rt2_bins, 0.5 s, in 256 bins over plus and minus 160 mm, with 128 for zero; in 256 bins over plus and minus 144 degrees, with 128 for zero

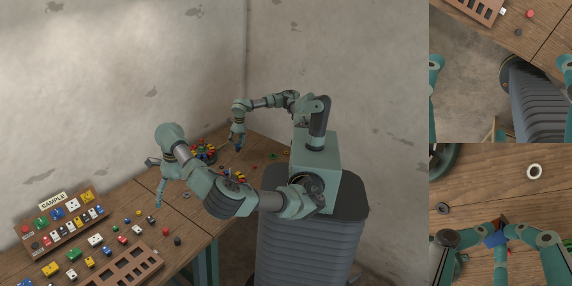R 389 -489 110, 0 0 -100, -93 -36 0, 17, tips 0 -17 147, 11 7 145, -17 10 146. L 489 261 381, 0 0 -100, 50 -86 0, 142, tips 0 82 147, 71 -41 147, -71 -41 147. Base. Camera 145 1078 1159, 20 -81 -55, -97 -23 -2

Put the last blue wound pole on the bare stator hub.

0 128 227 135 128 128 133 252 127 129 127 128 128 128 128 128 128 128 128 128 128 128 128 0 128 128 128 128 128 128 128 128 128 128 128 128
